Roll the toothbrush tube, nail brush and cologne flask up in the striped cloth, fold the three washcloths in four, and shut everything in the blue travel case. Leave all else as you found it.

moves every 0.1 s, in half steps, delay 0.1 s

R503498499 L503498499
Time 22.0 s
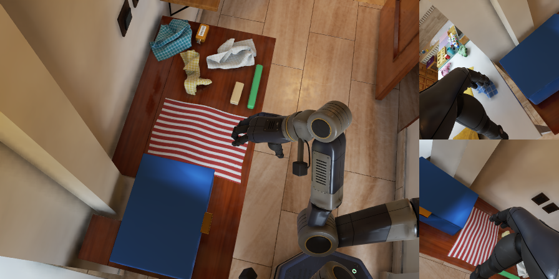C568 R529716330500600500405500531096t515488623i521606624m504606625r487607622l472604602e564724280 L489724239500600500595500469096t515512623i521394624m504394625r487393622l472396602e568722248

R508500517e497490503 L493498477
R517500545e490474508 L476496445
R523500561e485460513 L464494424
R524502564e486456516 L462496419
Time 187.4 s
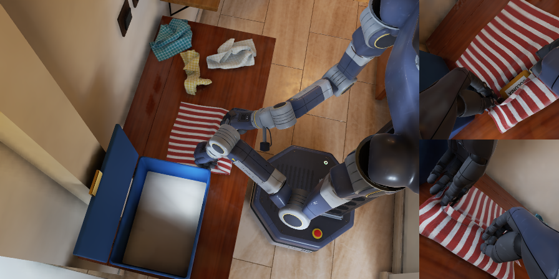C568 R518797374483598504404483522004t516538625i521557626m504556625r487557622l472559609e611773415 L504797349536592487587462470000t516452624i523444627m503456624r488456619l472451609e564768302

R489498504
R488498503
R488500503
R489500504
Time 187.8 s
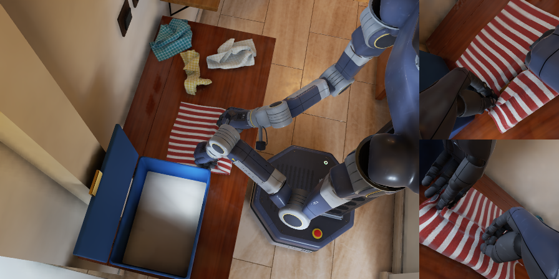C568 R515797375483598504404483522004t516537625i521557626m504556625r487557622l472559609e609773415 L504797349536592487587462470000t516452624i523444627m503456624r488456619l472451609e564768302

R489498506t499500500
R487500505
R488500503
R489498504
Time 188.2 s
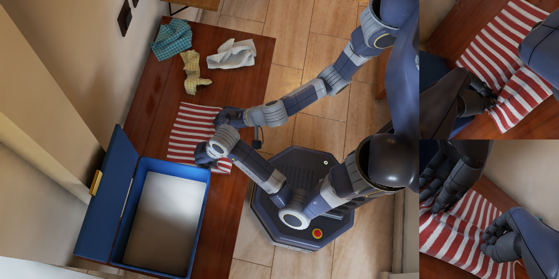C568 R512797375483598504404483522004t515537625i521557626m504556625r487557622l472559609e606772415 L504797349536592487587462470000t516452624i523444627m503456624r488456619l472451609e564768302

R489498504t500500499
R493494506
R497488507
R499484506
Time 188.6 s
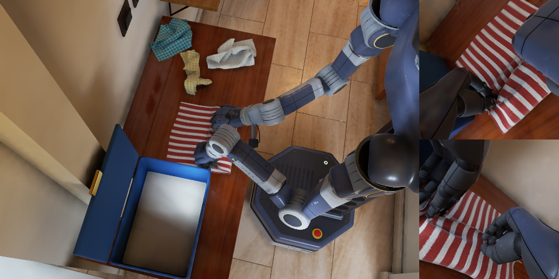C568 R510796376483598504404483522004t515537624i521557626m504556625r487557622l472559609e604772415 L504797349536592487587462470000t516452624i523444627m503456624r488456619l472451609e564768302

R501484507
R501484507t500500501
R502486505
R501492503
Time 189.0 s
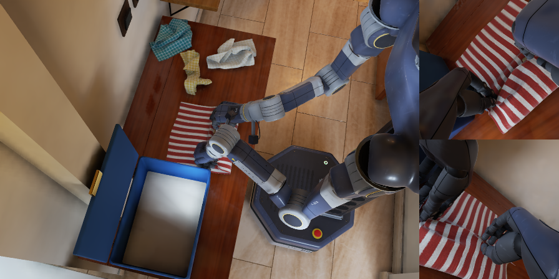C568 R509793378483598504404483522004t515537624i521557626m504556625r487557622l472559609e604772415 L504797349536592487587462470000t516452624i523444627m503456624r488456619l472451609e564768302

hold
hold
hold
R514496508
R526494516
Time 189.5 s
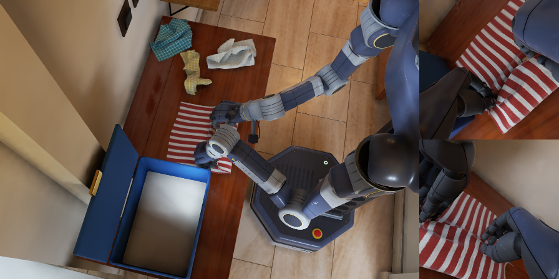C568 R509792378483598504404483522004t515537625i521557626m504556625r487557622l472559609e604772415 L504797349536592487587462470000t516452624i523444627m503456624r488456619l472451609e564768302

R529492518
R529492518
R529494518
R527496517
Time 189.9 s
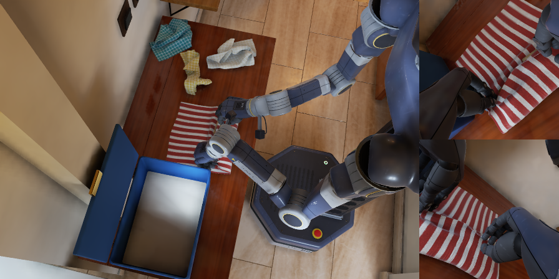C568 R515791382483598504404482522004t515537625i521557626m504556625r487557622l472559609e611773415 L504797349536592487587462470000t516452624i523444627m503456624r488456619l472451609e564768302

R527504517
R530514516
R532516517
R530516516
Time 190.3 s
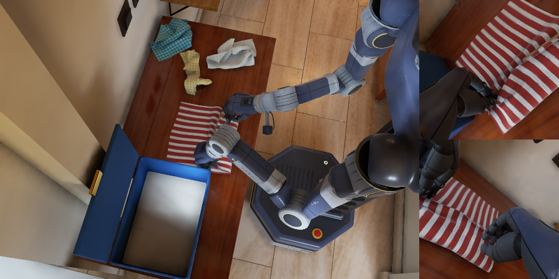C568 R521792385483598503404482522004t515537625i521557626m504556625r487557622l472559609e620773415 L504797349536592487587462470000t516452624i523444627m503456624r488456619l472451609e564768302

R516516509
R503514503
R497512501
R496510500
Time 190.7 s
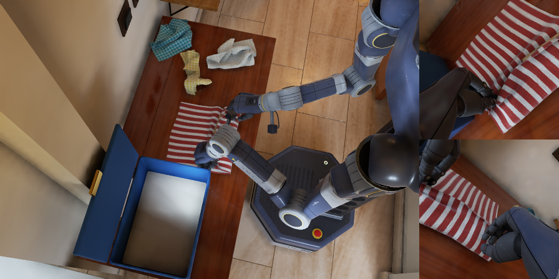C568 R524795388483598504404482522004t515537625i521557626m504556625r487557622l472559609e626772414 L504797349536592487587462470000t516452624i523444627m503456624r488456619l472451609e564768302

R492506503
R487502505
R483500503
R483498503
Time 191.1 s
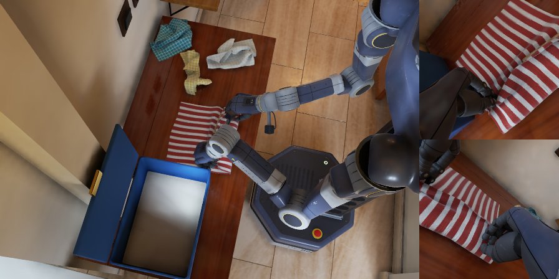C568 R522797388483598504404483522004t515537625i521557626m504556625r487557622l472559609e624772414 L504797349536592487587462470000t516452624i523444627m503456624r488456619l472451609e564768302

R483500503
R483500503
R485498504
R484498506
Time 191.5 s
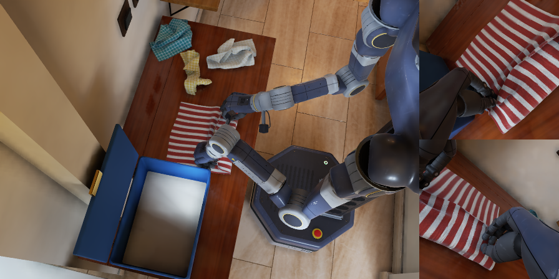C568 R518797389483598504404483522004t515537625i521557626m504556625r487557622l472559609e620773414 L504797349536592487587462470000t516452624i523444627m503456624r488456619l472451609e564768302

R482500505
R483500503
R485498504
R484496506500498500500
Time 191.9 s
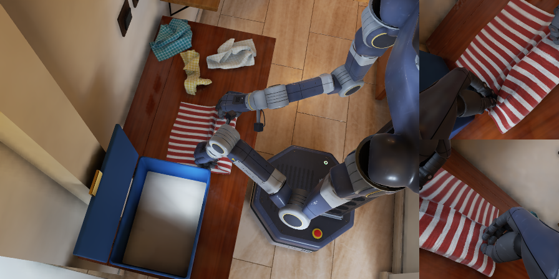C568 R514797390483598504404483522004t515537625i521557626m504556625r487557622l472559609e617773415 L504797349536592487587462470000t516452624i523444627m503456624r488456619l472451609e564768302

R481486507500492496500t500500499
R481476509498486490500
R482470510498482490500
R480468511498482490500
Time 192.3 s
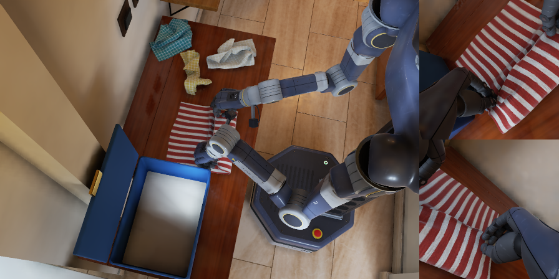C568 R510794391487599502402487516004t515537624i521557626m504556625r487557622l472559609e611773415 L504797349536592487587462470000t516452624i523444627m503456624r488456619l472451609e564768302

R469476510498486490500
R458486510499490493500t500500501
R452490509500492496500
R450490508500494496500
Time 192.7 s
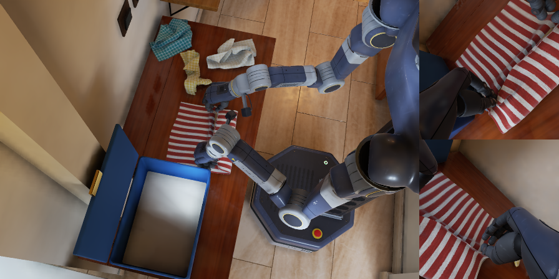C568 R503789394493600500400493505004t515537624i521557626m504556625r487557622l472559609e600771417 L504797349536592487587462470000t516452624i523444627m503456624r488456619l472451609e564768302

R453490507500494496500e442480517
R453490507500492496500e444478516
R452488509500492496500
R455490506500492496500
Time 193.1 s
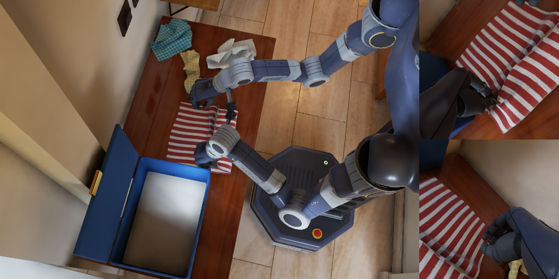C568 R491788396498600500400498500004t515537625i521557626m504556625r487557622l472559609e587767420 L504797349536592487587462470000t516452624i523444627m503456624r488456619l472451609e564767302

R474494504
R495496502
hold
hold
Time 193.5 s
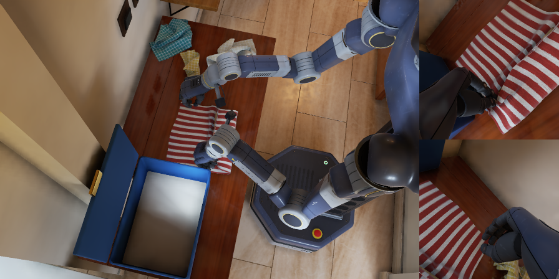C568 R485786396500600500400500496004t515537625i521557626m504556625r487557622l472559609e580764421 L504797349536592487587462470000t516452624i523444627m503456624r488456619l472451609e565768302

L500500500t503469485r500499501
L497502501t501482491i497515494m501499499r499493502l499494501
L496502500502500505500t499507499i498498498m500485501r498482503l498484501
L495500502505500513500t499524500i498488499m500478502r498476502l500481500
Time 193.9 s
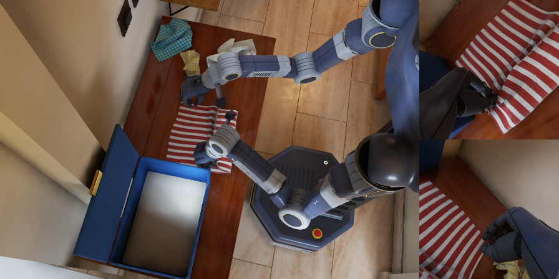C568 R485786397500600500400500496004t515537625i521557626m504556625r487557622l472559609e580764421 L504797349536592487587462470000t516452624i523444627m503455624r488454620l472450610e564767302

L495498502507500519500t500523501i498485498m500475502r500483500l499482499
L495500502508500521500t499524501i499486499m501483501l501490499
L493500501507500523500t499510500i499494499r501495499l501494499
L488500501505500522500t499504500i500499500m501498500r500496500
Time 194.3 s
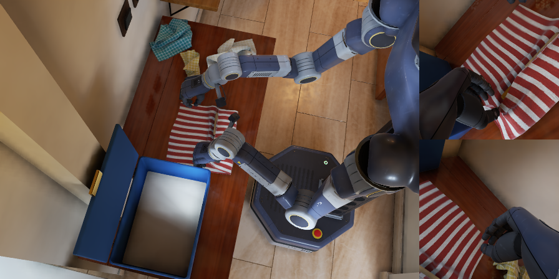C568 R485786397500600500400500496004t515537625i521557626m504556625r487557622l472559609e580764421 L502797350524597492591475468029t516474625i521430625m504430625r487432622l471429609e571770302

L485500504506500520500
L482498505507500519500m500501500
L485494504506500516500
L485486504506500516500
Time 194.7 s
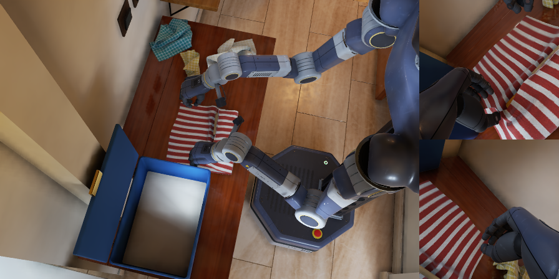C568 R485786397500600500400500496004t515537625i521557626m504556625r487557622l472559609e580764421 L497797351509600497594491467035t515478624i521429625m504428625r487428621l472426609e578771303

L487472505
L487460505
L486452507499500502500
L488450508
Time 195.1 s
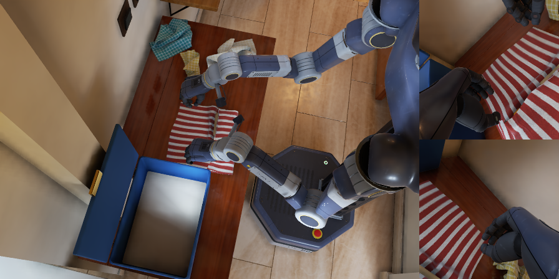C568 R485786397500600500400500496004t515537625i521557626m504556625r487557622l472559609e580764421 L494792352502600499594498467035t515478625i521429625m504429625r487428621l472426609e576771303

L494468504
L500488500
hold
hold
